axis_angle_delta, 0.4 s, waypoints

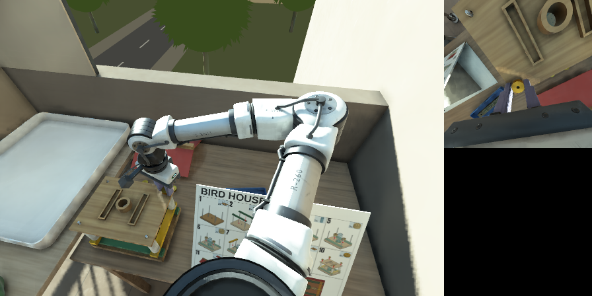R 572 209 173, 0 0 -100, 40 92 0, 25. Base. Camera 250 7 718, 68 6 -73, 9 -100 0

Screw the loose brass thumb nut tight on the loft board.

position: 0.0 0.1 0.0; rotation: 0.01 0.00 -1.00 54.3; gripper: 1.3
base: 0.0 0.0 0.0
